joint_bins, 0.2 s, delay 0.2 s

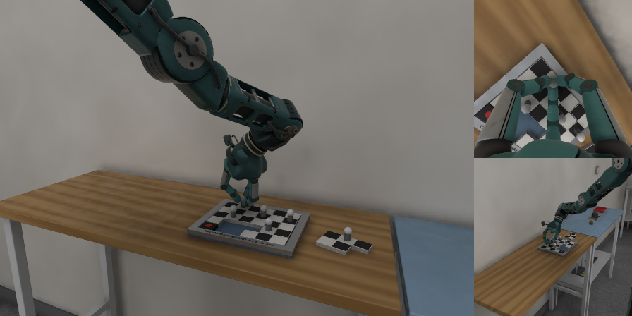R joints 53 41 30 41 -96 24, 469 -312 43, 41 3 -91, -1 -100 -3, 9, tips 0 -12 151, 12 7 151, -11 6 152. Torso joints 769. Camera -274 -293 328, 97 0 -24, 0 -100 1

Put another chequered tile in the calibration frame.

128 128 127 128 128 128 24 128 125 128 130 129 128 125 129 128 128
